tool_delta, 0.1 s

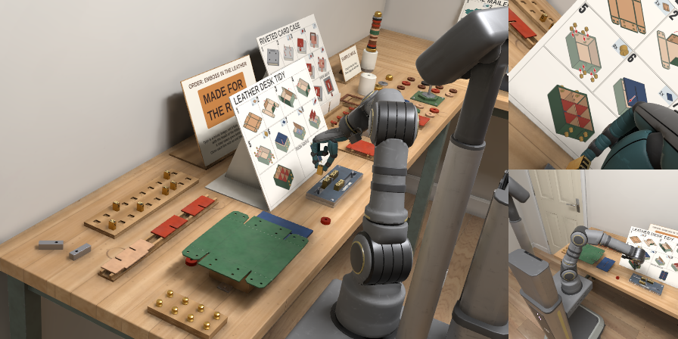R 265 787 1589, -2 100 -5, -85 1 52, 3, tips 13 27 104, 13 49 105, 6 38 53. Base. Camera 887, 6 46 89, 99 -12 0

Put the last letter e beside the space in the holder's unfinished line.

R430483513513500501497t502511497i501489496m500500500 B500500500
